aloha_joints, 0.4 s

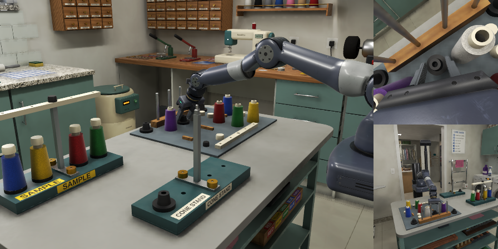R joints 8 84 23 -8 40 14, 846 -129 837, 53 -17 -83, -30 -95 0, 49. Torso joints 522. Base. Camera -34 1047 1274, 56 -77 -31, -81 -59 -1
[0.136, 1.459, 0.400, -0.148, 0.699, 0.251, 0.44, 0.522, 0.000, 0.000, 0.000]

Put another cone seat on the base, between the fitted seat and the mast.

[0.135, 1.457, 0.405, -0.151, 0.696, 0.257, 0.00, 0.522, 0.000, 0.000, 0.000]
